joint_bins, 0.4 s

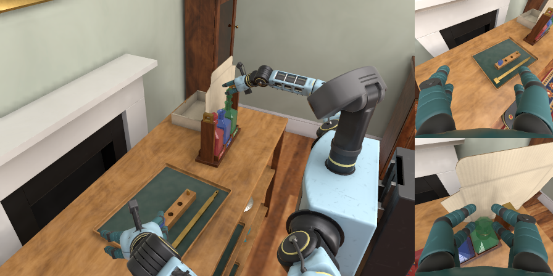R joints 58 91 -55 89 -115 39 -59, 596 -615 270, 78 -30 -55, -36 -93 1, 25, tips 19 -20 131, 19 20 131, -19 22 131, -19 -22 131. L joints 52 115 -41 127 136 -41 58, 468 300 336, 61 -52 -59, -64 -77 1, 112, tips 19 66 131, 19 -66 131, -19 -66 131, -19 66 131. Torso joints 689. Base. Camera 133 666 937, 33 -75 -58, -91 -42 2

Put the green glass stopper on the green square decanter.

121 128 124 128 122 118 136 56 128 128 128 128 128 128 128 127 127 128 128 128 128 128 128 128 128 128 128 255 128 128 128 128 128 128 128 128 128 128 128 128 128 128 128 128
